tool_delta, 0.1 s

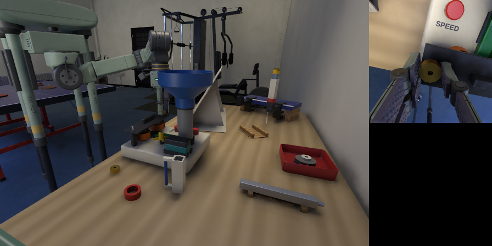R -89 192 700, 0 100 0, -18 0 -98, 25. Base. Camera 313, 0 34 94, 100 0 0

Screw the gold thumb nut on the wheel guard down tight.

R499500500500500552491 B500500500
